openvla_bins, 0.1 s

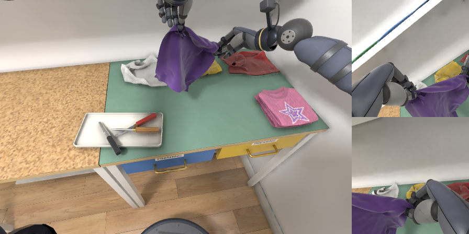R 140 -226 580, -75 36 55, 3 -82 57, 0, tips 15 40 124, 25 48 125, 5 48 126, -13 47 121, -28 49 109. L 12 -254 456, 1 31 95, 12 94 -31, 0, tips 14 -40 125, 19 -53 126, 4 -50 125, -12 -47 122, -28 -49 109. Base. Head 5 52. Camera 1343, 0 -62 -79

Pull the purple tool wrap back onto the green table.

133 126 124 131 130 126 0 128 128 128 128 128 128 128 128 128 128 128 128 128 128 128 128 130 129 128 136 135 0 128 128 128 128 128 128 128 128 128 128 128 128 128 128 128 128 128 128 128 128
